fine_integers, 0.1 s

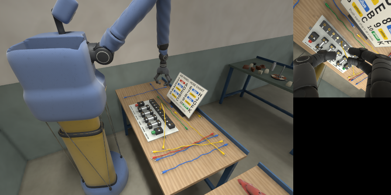R 194 -690 1174, -1 0 -100, -49 -87 1, 29, tips 0 -27 158, 15 25 160, -15 25 160. Base. Camera -977 -467 1847, 82 -5 -57, -8 -100 -2
19387,-69048,117387,30374,-7895,-137,2898,0,-2651,15847,1517,2510,16002,-1517,2483,16024,0,0,0

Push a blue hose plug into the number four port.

18808,-69101,117442,30389,-7898,-65,2899,0,-2648,15851,1517,2502,16010,-1517,2499,16029,1298,222,267
